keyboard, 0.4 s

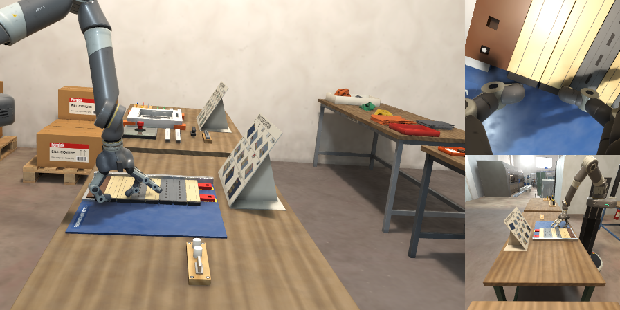R -319 524 1487, 8 98 20, 87 -17 46, 43, tips 0 -35 158, 30 121 160, 0 31 160, -30 124 157. Base. Camera 541, 2 23 97, 100 -9 0

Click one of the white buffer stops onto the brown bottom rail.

> d1 r52 s6 x1 B 0 0 0.1
